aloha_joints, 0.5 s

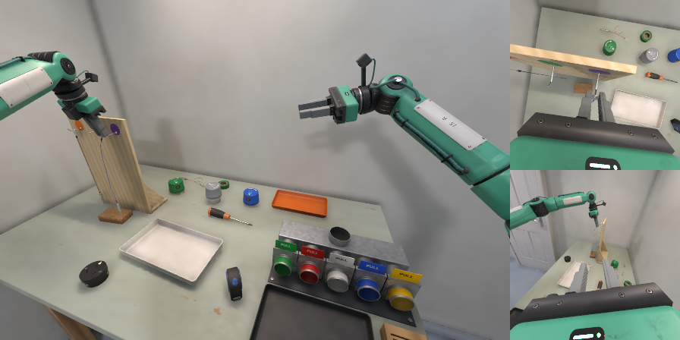R joints 93 34 -63 71 -40 63 -68, 710 -83 469, 7 98 -20, 96 -1 29, 30. L joints 121 41 -115 36 111 -85 -22, 773 566 376, 36 -2 -93, -24 -97 -7, 13. Torso joints 557. Base. Head 4 27. Camera 148 7 577, 89 6 -46, 7 -100 0
[2.105, 0.722, -2.013, 0.630, 1.936, -1.476, -0.390, 0.12, 1.623, 0.598, -1.097, 1.238, -0.693, 1.095, -1.178, 0.27, 0.557, 0.000, 0.000, 0.000, 0.070, 0.473]

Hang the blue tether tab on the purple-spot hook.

[2.098, 0.721, -2.011, 0.628, 1.935, -1.471, -0.391, 0.00, 1.623, 0.598, -1.097, 1.237, -0.693, 1.096, -1.178, 0.27, 0.557, 0.000, 0.000, 0.000, 0.070, 0.473]
